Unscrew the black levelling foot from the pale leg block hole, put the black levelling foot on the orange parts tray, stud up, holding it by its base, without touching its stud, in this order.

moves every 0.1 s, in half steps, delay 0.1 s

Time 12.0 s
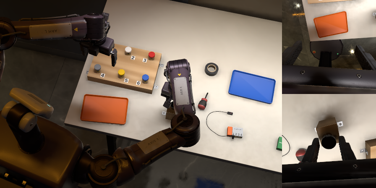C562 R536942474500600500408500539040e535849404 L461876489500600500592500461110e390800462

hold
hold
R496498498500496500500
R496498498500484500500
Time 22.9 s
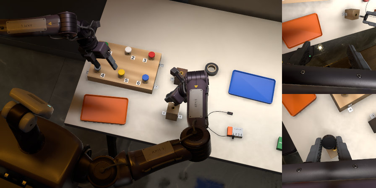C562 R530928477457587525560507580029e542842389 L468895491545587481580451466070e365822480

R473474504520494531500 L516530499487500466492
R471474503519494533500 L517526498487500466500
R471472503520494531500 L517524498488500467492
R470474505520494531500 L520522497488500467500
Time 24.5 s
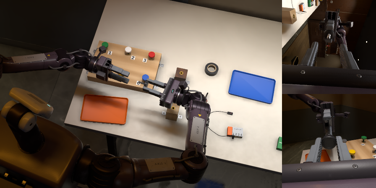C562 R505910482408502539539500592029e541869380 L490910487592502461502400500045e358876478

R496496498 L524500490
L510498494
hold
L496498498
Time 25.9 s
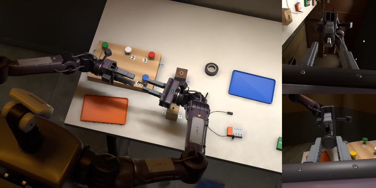C562 R504910481408500538538500592029e541870380 L494910485592500461500400500045e363879477

L524498488e530498503
L533498486
L533498484
L531498485
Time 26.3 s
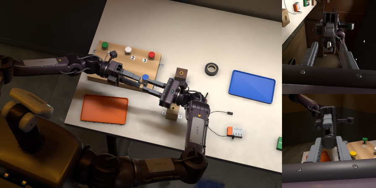C562 R504910481408500538539500592029e541870380 L501910483592500461500400500045e368879477

L522498489
L513498493e517510493
L505498496e511514492
Le508506498
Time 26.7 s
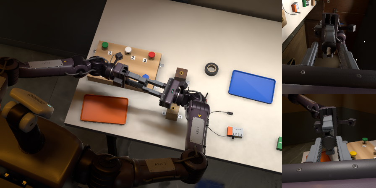C562 R504910481408500538538500592029e541870380 L506910481592500461500400500045e372880476

hold
L496498500500500500460
L496498498500500500460
L496498498501500498460
hold
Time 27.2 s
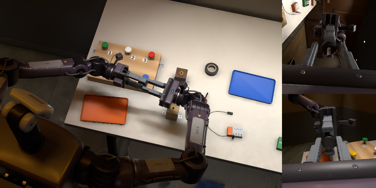C562 R504910481408500538538500592029e541870380 L506910481592500461500400500045e372881476

L498496499500500500462
hold
hold
L496498498
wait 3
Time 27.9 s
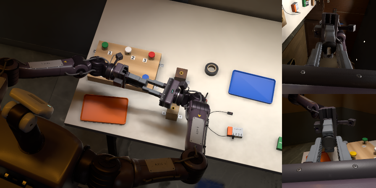C562 R504910481408500538538500592029e541870380 L506910481592500461500400500029e372881476

hold
R496498498501500498516
hold
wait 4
R513498493 L491498500
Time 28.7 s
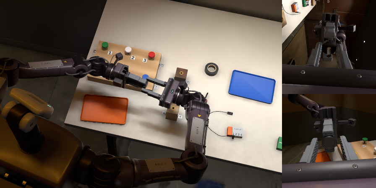C562 R504910481408500538538500592045e541870380 L506910481592500461500400500029e372881476

R539498482 L482500504501500503500
R552498475 L475504505504500509500
R545498479 L471510503509500521500
R528496485 L470514502512500529500
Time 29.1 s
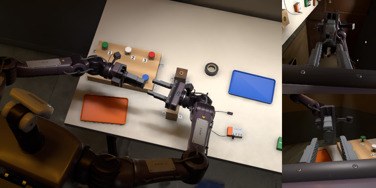C562 R511910478408501539539500592045e541868379 L503910482592503461503400499029e370879477

R510496494 L467516503513500532500
R499498497 L463522501513500532500
L462522498514502533500
L461524497513502534500e500448513
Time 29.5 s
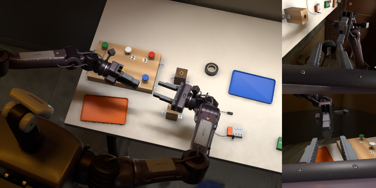C562 R516910477408501538538500592045e542867379 L496914482589528463526404489029e364870481

L461526497513500534500e501446512
L461528497513500532500
L462530496512500533500
L460532495513500534500
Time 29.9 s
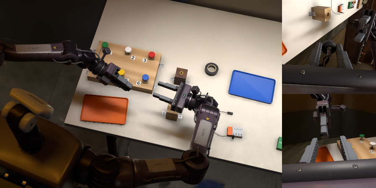C562 R516910476408501538538500592045e542868379 L488920482578553467548415480029e363859483

L460532495514500533500
L460534495513500532500
L460536495512500533500
L462536496513500534500
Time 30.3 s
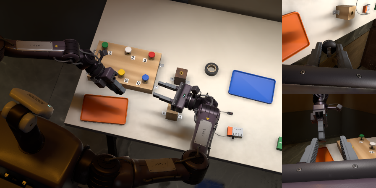C562 R516910476408501538538500592045e542868379 L480928481563573474568432472029e365852484

L462538496514500533500e541470499
L463538494514502533500e547478498
L464538495513500534500e554484497
L466540496512500533500e557490494
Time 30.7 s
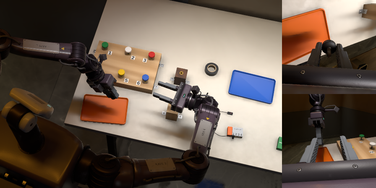C562 R516910476408501538538500592045e542867379 L472937481542589482582455465029e373846484

L468540497513500532500e559494491
L471540498514500533500e565504489
L474540498514500533500e569516485
L478542495512500529500e566526483
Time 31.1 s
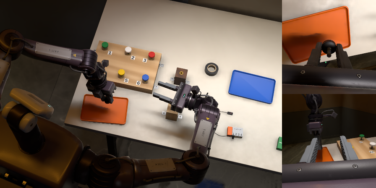C562 R516910477408501538538500592045e542867379 L465946481518598492590480462029e385845482

L481542497510500524500
L486538497506500514500
L492530498
L494520499502500501500e509522496
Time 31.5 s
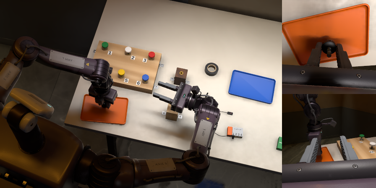C562 R516910476408500538538500592045e542867379 L462955480501600499592499461029e396850478

Le504514497
hold
hold
hold
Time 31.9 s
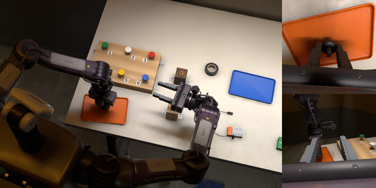C562 R516910477408501538538500592045e542867379 L462958480500600500592500461029e396853478

hold
L498508499
L498520499
L498526499
L499524497e506528494
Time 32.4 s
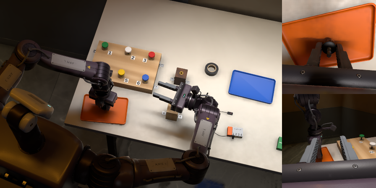C562 R516910476408501538538500592045e542867379 L462960480500600500592500461029e397854478

L498518499e503528495
L496512498e505520496
Le506512497
hold
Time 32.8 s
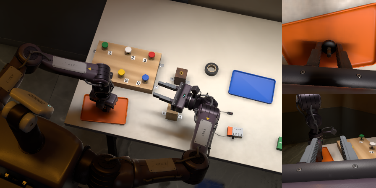C562 R516910476408501538538500592045e542867379 L462964480500600500592500461029e397858477

hold
L496502498500500500510
L496500498500500500516
hold
hold
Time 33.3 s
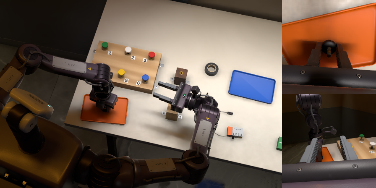C562 R516910477408501538538500592045e542867379 L462964480500600500592500461029e397859477

hold
L496494498
L496480500
L497462501500500500509
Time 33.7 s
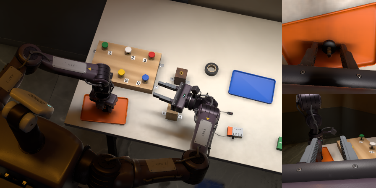C562 R516910476408501538538500592045e542867379 L462964480500600500592500461045e397859477

L498432499
L496406498500500500504
L497402496e490444506
L496414498
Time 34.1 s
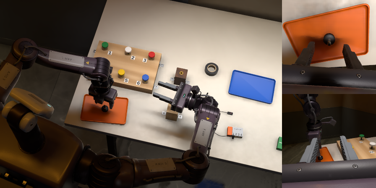C562 R516910477408500538538500592045e542867379 L462950481500600500592500461058e393852479

L498438499
L498462499
L498482499
L496494498500500500503
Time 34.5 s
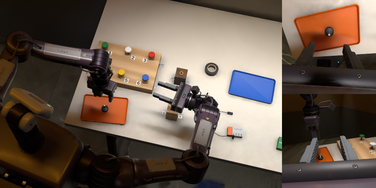C562 R516910476408501538538500592045e541867379 L462936480500600500592500461058e392843480

hold
hold
hold
hold
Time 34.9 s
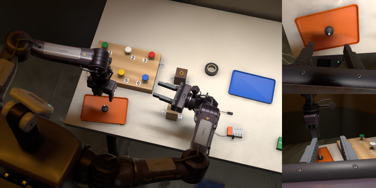C562 R516910477408501538538500592045e542867379 L462935480500600500592500461061e391843480

hold
hold
hold
hold
